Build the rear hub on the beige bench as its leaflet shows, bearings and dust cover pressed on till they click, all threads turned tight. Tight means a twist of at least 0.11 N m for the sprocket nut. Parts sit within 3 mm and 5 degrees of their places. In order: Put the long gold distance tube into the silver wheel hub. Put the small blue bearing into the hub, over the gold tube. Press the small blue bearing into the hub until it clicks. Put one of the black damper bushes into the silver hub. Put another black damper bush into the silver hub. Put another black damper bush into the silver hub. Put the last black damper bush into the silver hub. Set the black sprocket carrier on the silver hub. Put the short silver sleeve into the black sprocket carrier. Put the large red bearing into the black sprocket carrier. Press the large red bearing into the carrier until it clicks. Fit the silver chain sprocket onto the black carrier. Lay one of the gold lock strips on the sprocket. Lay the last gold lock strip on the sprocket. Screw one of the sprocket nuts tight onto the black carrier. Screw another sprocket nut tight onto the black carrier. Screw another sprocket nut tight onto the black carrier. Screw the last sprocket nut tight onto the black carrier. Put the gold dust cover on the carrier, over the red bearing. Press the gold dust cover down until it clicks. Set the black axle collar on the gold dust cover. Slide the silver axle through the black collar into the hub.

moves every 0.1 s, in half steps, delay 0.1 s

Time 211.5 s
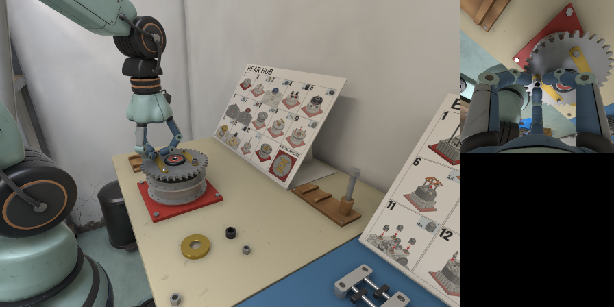C525 R457563381501600500589499454018t500483632i515509633m485508632e412464316

R500500500500386500500
R500500500499386502500
R500500500500386503500
R500500500502384501500
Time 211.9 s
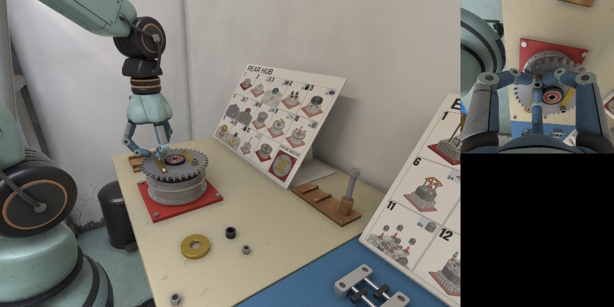C525 R457563381500600500593500537018t500483632i515509633m485508632e412464317

R500500500500384500500
R500500500500386500500
R500500500500384500500
R500500500500386500500
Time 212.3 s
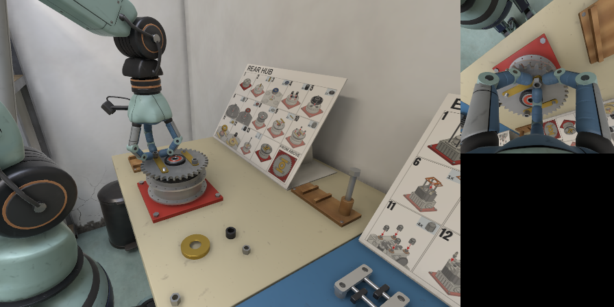C525 R457563381500600500533500594018t500483632i515509633m485508632e411464316

R500500500500384500500
R500500500500384500500
R500500500500388500500
R500500500500384500500
